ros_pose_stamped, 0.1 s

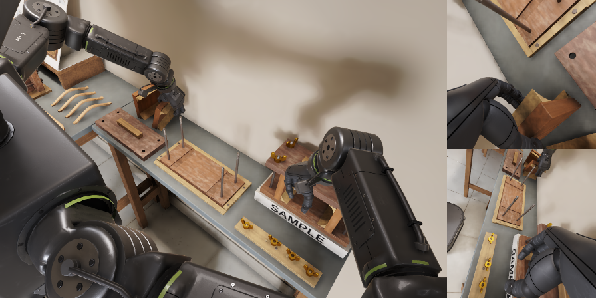R 427 -282 242, -12 -25 -96, 39 88 -27, 21, tips 13 16 104, 13 63 105, 5 37 63, -8 34 56, -17 33 50. L 541 300 90, 11 64 -76, -38 74 56, 55, tips 13 -6 104, 20 -73 106, 5 -73 105, -8 -33 56, -18 -33 50. Base. Camera 66 -385 761, 51 44 -74, 68 -73 3
right_pose: {position: {x: 0.4270, y: -0.2822, z: 0.2415}, orientation: {x: -0.208, y: -0.969, z: 0.133, w: 0.031}}
right_gripper: {position: 0.0211}
right_thumb: {thumb_x: 0.0128, thumb_y: 0.0160, thumb_z: 0.1045}
right_index: {index_x: 0.0131, index_y: 0.0626, index_z: 0.1053}
right_middle: {middle_x: 0.0051, middle_y: 0.0367, middle_z: 0.0625}
right_ring: {ring_x: -0.0082, ring_y: 0.0337, ring_z: 0.0559}
right_little: {little_x: -0.0174, little_y: 0.0329, little_z: 0.0503}
left_pose: {position: {x: 0.5407, y: 0.3002, z: 0.0895}, orientation: {x: -0.162, y: 0.925, z: 0.323, w: 0.118}}
left_gripper: {position: 0.0551}
left_thumb: {thumb_x: 0.0128, thumb_y: -0.0056, thumb_z: 0.1044}
left_index: {index_x: 0.0198, index_y: -0.0733, index_z: 0.1056}
left_middle: {middle_x: 0.0051, middle_y: -0.0733, middle_z: 0.1053}
left_ring: {ring_x: -0.0085, ring_y: -0.0333, ring_z: 0.0556}
left_little: {little_x: -0.0182, little_y: -0.0327, little_z: 0.0503}
base: {forward: 0.0000, left: 0.0000, turn_left: 0.000}

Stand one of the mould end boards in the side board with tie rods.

right_pose: {position: {x: 0.4270, y: -0.2823, z: 0.2415}, orientation: {x: -0.208, y: -0.969, z: 0.133, w: 0.031}}
right_gripper: {position: 0.0212}
right_thumb: {thumb_x: 0.0129, thumb_y: 0.0161, thumb_z: 0.1045}
right_index: {index_x: 0.0131, index_y: 0.0627, index_z: 0.1053}
right_middle: {middle_x: 0.0058, middle_y: 0.0368, middle_z: 0.0622}
right_ring: {ring_x: -0.0083, ring_y: 0.0336, ring_z: 0.0563}
right_little: {little_x: -0.0180, little_y: 0.0329, little_z: 0.0502}
left_pose: {position: {x: 0.5389, y: 0.3045, z: 0.0839}, orientation: {x: -0.161, y: 0.925, z: 0.322, w: 0.118}}
left_gripper: {position: 0.0461}
left_thumb: {thumb_x: 0.0128, thumb_y: -0.0102, thumb_z: 0.1044}
left_index: {index_x: 0.0198, index_y: -0.0697, index_z: 0.1056}
left_middle: {middle_x: 0.0051, middle_y: -0.0690, middle_z: 0.1053}
left_ring: {ring_x: -0.0084, ring_y: -0.0331, ring_z: 0.0564}
left_little: {little_x: -0.0180, little_y: -0.0327, little_z: 0.0502}
base: {forward: 0.0000, left: 0.0001, turn_left: 0.000}
